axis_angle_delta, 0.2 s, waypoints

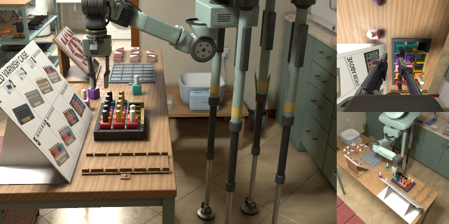R 667 337 123, 0 0 -100, -98 19 0, 27. Base. Camera 737 1594 562, -21 -89 -40, -97 23 1

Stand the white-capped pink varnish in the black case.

position: 3.0 -4.3 -0.1; rotation: -0.85 0.14 -0.51 0.4
